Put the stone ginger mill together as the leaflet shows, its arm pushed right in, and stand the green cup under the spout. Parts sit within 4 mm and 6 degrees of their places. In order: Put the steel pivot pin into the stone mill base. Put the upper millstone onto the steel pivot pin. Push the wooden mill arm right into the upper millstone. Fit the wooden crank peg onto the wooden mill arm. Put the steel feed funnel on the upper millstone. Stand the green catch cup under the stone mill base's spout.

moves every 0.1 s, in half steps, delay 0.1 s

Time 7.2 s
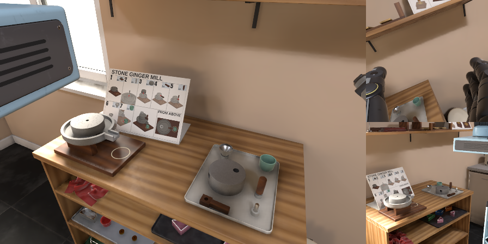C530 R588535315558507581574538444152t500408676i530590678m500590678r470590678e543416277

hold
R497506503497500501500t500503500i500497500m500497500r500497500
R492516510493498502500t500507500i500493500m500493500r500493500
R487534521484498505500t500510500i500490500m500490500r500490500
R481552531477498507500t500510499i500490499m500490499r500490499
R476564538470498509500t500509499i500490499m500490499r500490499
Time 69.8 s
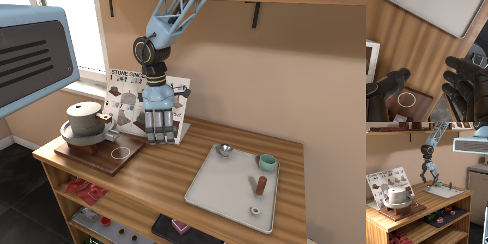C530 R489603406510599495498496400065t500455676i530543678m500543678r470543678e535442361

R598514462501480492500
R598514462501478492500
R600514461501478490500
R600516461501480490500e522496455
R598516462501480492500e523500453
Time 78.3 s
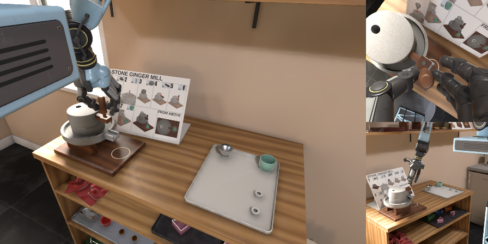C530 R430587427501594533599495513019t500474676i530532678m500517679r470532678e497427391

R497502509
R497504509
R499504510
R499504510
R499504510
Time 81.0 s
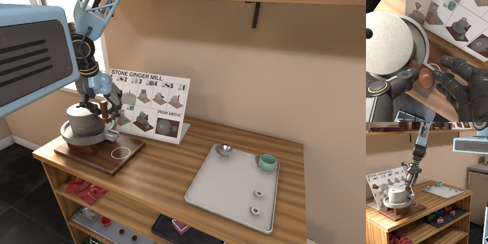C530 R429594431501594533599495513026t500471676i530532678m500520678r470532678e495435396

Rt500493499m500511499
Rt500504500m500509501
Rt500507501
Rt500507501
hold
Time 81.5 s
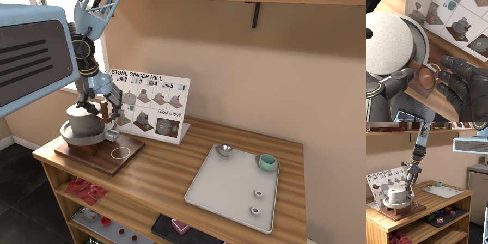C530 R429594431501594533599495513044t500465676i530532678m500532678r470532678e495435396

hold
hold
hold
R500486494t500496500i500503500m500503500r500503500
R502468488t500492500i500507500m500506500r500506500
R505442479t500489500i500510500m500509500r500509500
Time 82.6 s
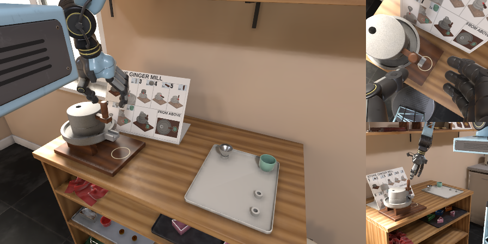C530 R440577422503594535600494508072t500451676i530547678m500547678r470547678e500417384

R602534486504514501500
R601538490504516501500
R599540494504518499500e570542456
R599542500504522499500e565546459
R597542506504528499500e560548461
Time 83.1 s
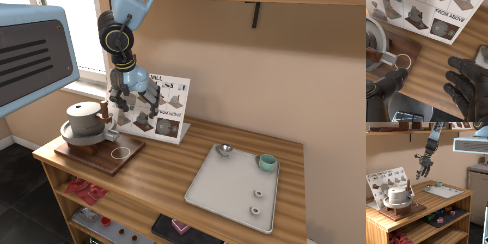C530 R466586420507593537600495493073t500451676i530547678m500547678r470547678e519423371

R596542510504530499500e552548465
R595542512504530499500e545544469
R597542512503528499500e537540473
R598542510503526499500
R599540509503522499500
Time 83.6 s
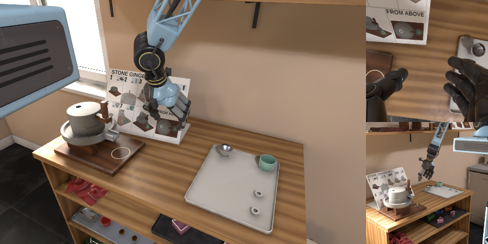C530 R493597423517592536594496467073t500451676i530547678m500547678r470547678e532435362

R599540509503522499500
R599538509503520499500
R597540506503520499500e525536477
R597538506503518499500e526536475
R600540505501518498500e522536480
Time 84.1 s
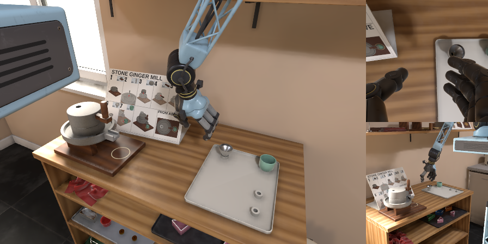C530 R519608425524591534586496449073t500451676i530548678m500547678r470547678e539444355

R599538507501518498500
R593536507503518499500
R585532506503516499500
R567526502500512500500
R544516502500508500500
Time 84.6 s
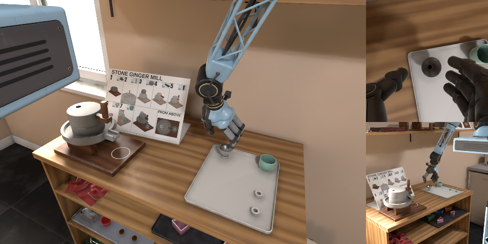C530 R544618426529591531577497437073t500451676i530548678m500547678r470547678e543453352

R520506503
hold
hold
hold
R498514499
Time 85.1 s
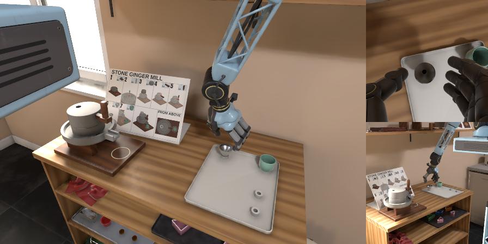C530 R548619427530591530576497435073t500451676i530548678m500547678r470547678e543455352

R498532499
R498552499
R500560500
R500550500
R500530500e506536494
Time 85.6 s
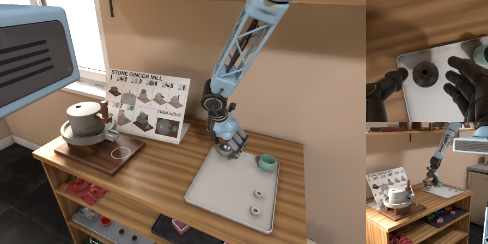C530 R548631427529591530576497435073t500451676i530548678m500547678r470547678e544464354

R498512499
hold
hold
R500500500
Rt500508500m500489500
Rm500487500
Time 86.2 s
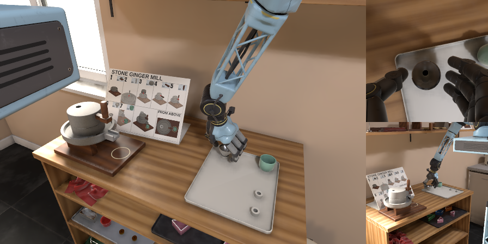C530 R548633427530591530576497435073t500451676i530548678m500547678r470547678e545468353

Rm500487500
Rt500504500
hold
Rm500498500
Rt500502500m500497500
Rt500503499m500496500
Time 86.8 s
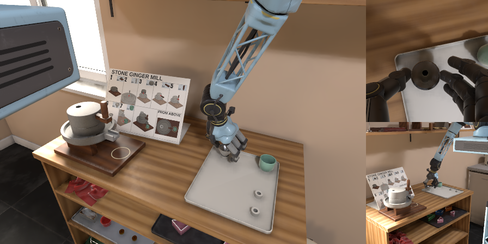C530 R548633427530591530576497435052t500458676i530548678m500534678r470547678e545469353

Rt500504499m500495500
Rt500504499m500494499
hold
Rm500493498
hold
hold
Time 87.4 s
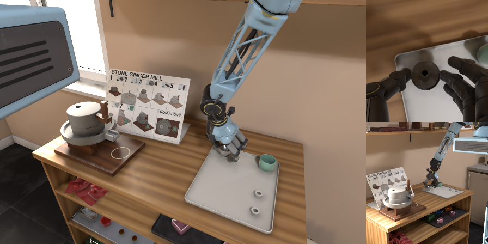C530 R548633427530591530576497435050t500459676i530548678m500533679r470547678e545469353

hold
R500498500
R500490500
R500478500
R500468500
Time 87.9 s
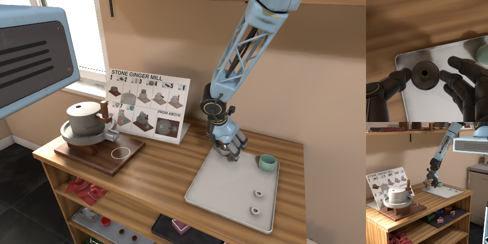C530 R548631427530591530576497435050t500459676i530548678m500532678r470547678e545466353

R496460499
R487442502500496500500
R469428504500490500500
R440432509500482500500
R413446512500476500500
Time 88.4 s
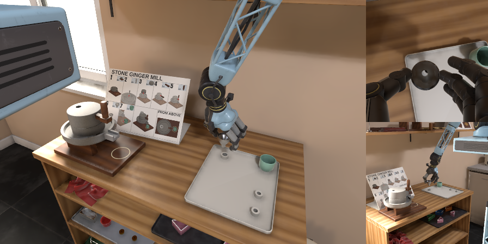C530 R544617427529590532579497439050t500459676i530548678m500532678r470547678e543455352

R397460517501472498500e488470511
R392466518501470498500
R392466518502472501500
R395462523502476501500
R398458526500480500500
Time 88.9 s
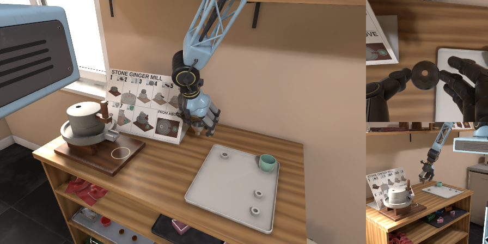C530 R516607432521590539592496460050t500459676i530548678m500532678r470547678e539446356

R399454529500482500500
R404452528500484500500e462464536
R405448529502486501500e461462533
R405446531501488503500e453458537
R403448530500488500500e448456539
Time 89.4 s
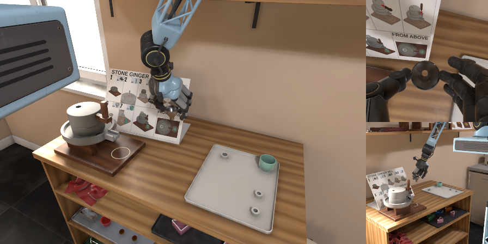C530 R490594439515589542597496474050t500459676i530548678m500532678r470547678e529436366

R400450525500486500500
R399454518500486500500
R398456514500486500500
R394462508499484502500
R393466503499484502500e451476532
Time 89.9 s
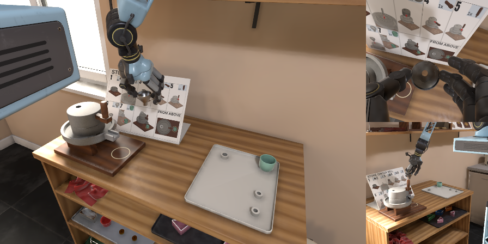C530 R463581444510589544599496487050t500459676i530548678m500532678r470547678e514426377

R391472496500482500500e450482534
R391476490498482499500e448486535
R389480485497480501500e444488534
R390484481497480501500e446492534
R391490479497480501500
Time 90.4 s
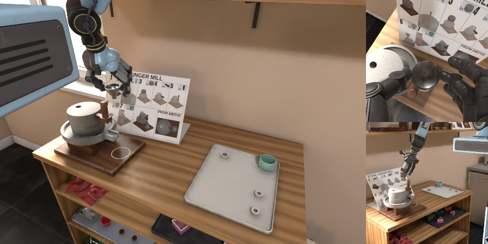C530 R433575442502590544600496504050t500459676i530548678m500532678r470547678e500421386

R390498477498480499500
R392506476498480499500
R400522478497482501500
R417536484499484502500e460550543
R449542489499490502500e478556535
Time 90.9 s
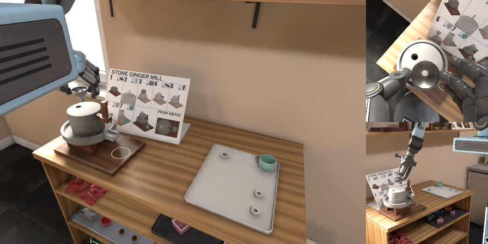C530 R403578436494591542597496522050t500459676i530548678m500532678r470547678e482426399

R479536495e493544521
R494520498500498500500e501526511
Re503510503
R500500500
hold
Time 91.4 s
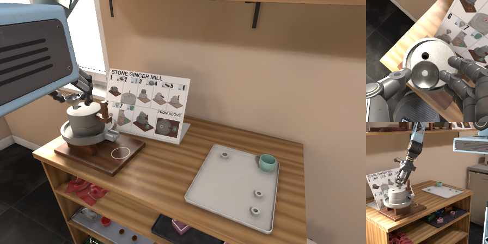C530 R400583435493591542597496524050t500459676i530548678m500532678r470547678e481432402

hold
R501500504
R499500508
R497502509
R497502509
R497502509
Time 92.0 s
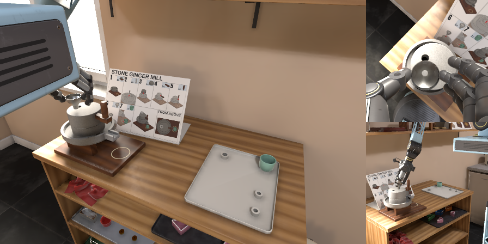C530 R400584437493591542597496524050t500459676i530548678m500532678r470547678e480432403

R499502510
R499502510
R499502510
R499502510498500499500
R497502509
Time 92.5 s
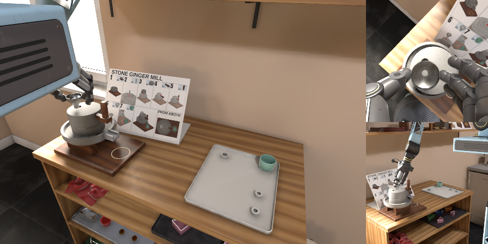C530 R399584440493591541597496524050t500459676i530548678m500532678r470547678e478433403

R496500511
R496502511
R498502512
R497502509
R497500509
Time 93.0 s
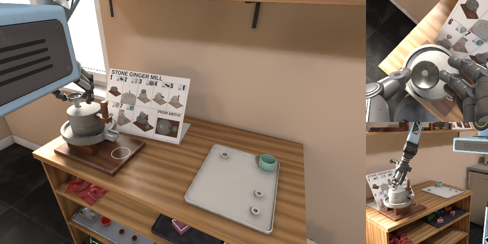C530 R398585443493591541597496524050t500459676i530548678m500532678r470547678e477433404

R497502509
R498502512
R499502510
R497504509
R497506508
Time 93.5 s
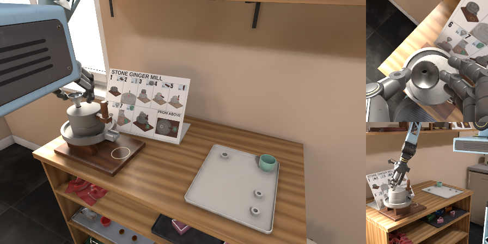C530 R397586445493591541597496524050t500459676i530548678m500532678r470547678e475433405

R499508504498500499500
R500508500
R500510500
R500512500
R500512500
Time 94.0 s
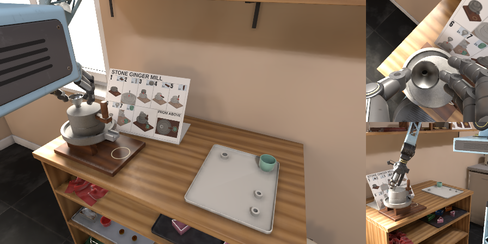C530 R397588446493591540597496524050t500459676i530548678m500532678r470547678e475435406

R501510498
R501510498
R500508500
R500504500
R500502500
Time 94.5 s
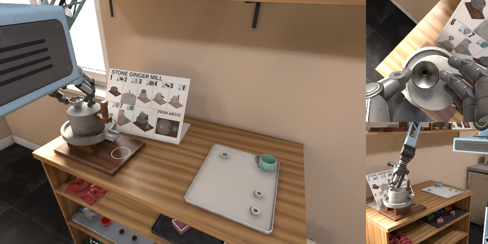C530 R397591446493591540597496524050t500459676i530548678m500532678r470547678e474437407

R500500500
hold
hold
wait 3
Rt500489500m500512500
Rt500480499m500513500
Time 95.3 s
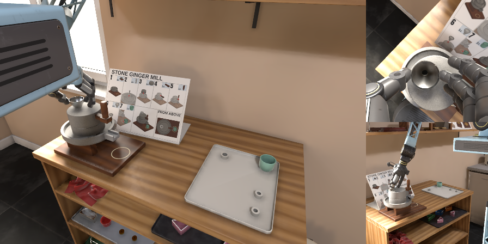C530 R397591446493591540597496524050t500459676i530548678m500532678r470547678e474438407

Rt500475498m500514500
Rt500492500m500509500
Rt500504501m500502500
Rt500509501m500499500
Rt500507501m500498500
